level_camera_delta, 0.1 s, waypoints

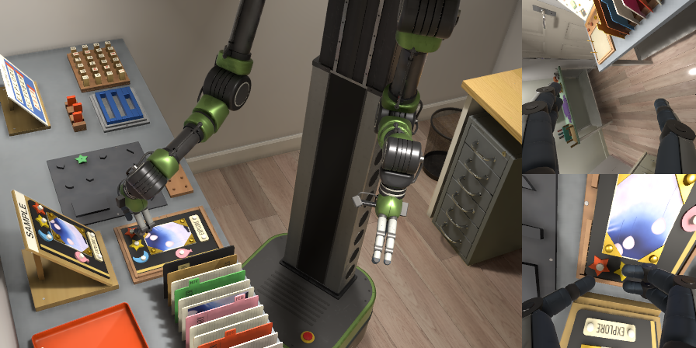R -237 1386 1267, 0 100 0, 67 0 -74, 33, tips 0 -26 130, 12 24 131, -12 24 131. L 352 1154 998, -16 65 -74, 13 76 64, 126, tips 0 75 145, 12 -74 147, -12 -74 147. Base. Camera 1434, 5 68 73, 100 -8 0

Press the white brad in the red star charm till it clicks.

R530430510500473500527t500487508i500514508m500513508 L500501500501500499500 B500500501
